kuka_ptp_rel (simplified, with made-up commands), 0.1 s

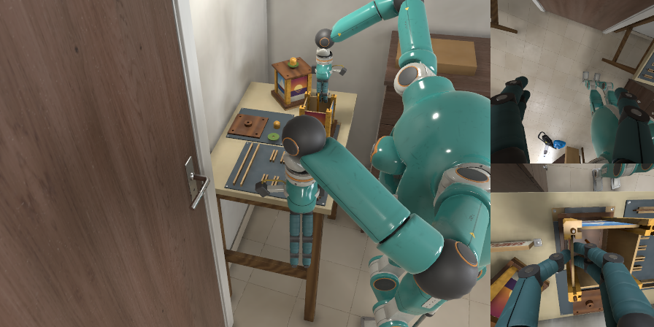R joints 59 121 -77 107 -61 60 95, 280 -549 132, -2 12 -99, 21 97 11, 0, tips 0 -9 145, 12 7 146, -12 7 146. L joints 110 90 -61 98 -65 115 -49, 398 351 417, 0 -1 -100, 0 -100 1, 126, tips 0 75 145, 12 -74 147, -12 -74 147. Torso joints 465. Base. Camera 430 937 1111, 9 -74 -66, -100 -7 -5

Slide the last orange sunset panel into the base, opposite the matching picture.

R: SET_thumb({thumb_x 0.0, thumb_y -5.5, thumb_z 3.3})
R: SET_index({index_x 0.0, index_y 4.3, index_z 2.2})
R: SET_middle({middle_x 0.0, middle_y 4.1, middle_z 2.0})
